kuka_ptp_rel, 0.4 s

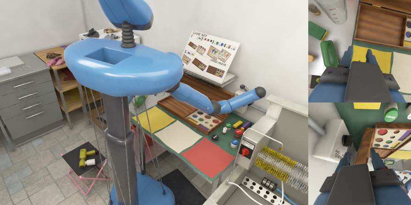R joints 43 46 62 42 -109 70, 596 -496 1057, 37 53 -77, -93 24 -28, 63. L joints -14 -6 139 1 -99 -2, 442 130 1027, 54 -16 -83, -28 -96 0, 44. Torso joints 722. Base. Camera -844 -687 1949, 70 44 -56, 53 -85 0

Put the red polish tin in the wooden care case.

R: PTP_REL {A1 -0.28, A2 -3.51, A3 5.22, A4 -5.15, A5 0.27, A6 -13.39}
L: PTP_REL {A1 0.20, A2 -0.09, A3 0.08, A4 0.15, A5 0.04, A6 -0.12}
